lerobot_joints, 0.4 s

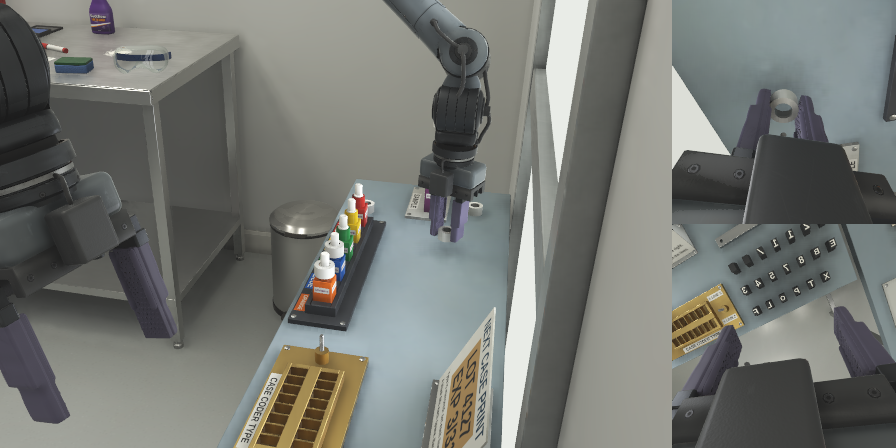R joints -19 -4 4 127 9 -87 -14, 380 -274 271, 34 0 -94, 0 -100 0, 94. L joints 19 47 -47 60 -51 -24 -21, 371 454 39, 0 0 -100, -99 14 0, 27. Torso joints 758. Base. Camera 713 -544 586, -43 78 -46, 87 49 1
{"right_j1.pos": -19.3, "right_j2.pos": -3.8, "right_j3.pos": 4.3, "right_j4.pos": 126.7, "right_j5.pos": 8.7, "right_j6.pos": -87.2, "right_j7.pos": -14.3, "right_grip.pos": 100, "left_j1.pos": 18.8, "left_j2.pos": 47.1, "left_j3.pos": -47.5, "left_j4.pos": 60.3, "left_j5.pos": -51.2, "left_j6.pos": -24.2, "left_j7.pos": -21.2, "left_grip.pos": 29, "t1.pos": 758.2, "forward.pos": 0.0, "left.pos": 0.0, "turn_left.pos": 0.0}

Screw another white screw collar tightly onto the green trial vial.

{"right_j1.pos": -19.3, "right_j2.pos": -3.7, "right_j3.pos": 4.3, "right_j4.pos": 126.7, "right_j5.pos": 8.7, "right_j6.pos": -87.2, "right_j7.pos": -14.3, "right_grip.pos": 100, "left_j1.pos": 7.6, "left_j2.pos": 50.6, "left_j3.pos": -29.4, "left_j4.pos": 80.2, "left_j5.pos": -66.0, "left_j6.pos": -34.5, "left_j7.pos": 32.5, "left_grip.pos": 16, "t1.pos": 758.3, "forward.pos": 0.0, "left.pos": -0.1, "turn_left.pos": 0.0}
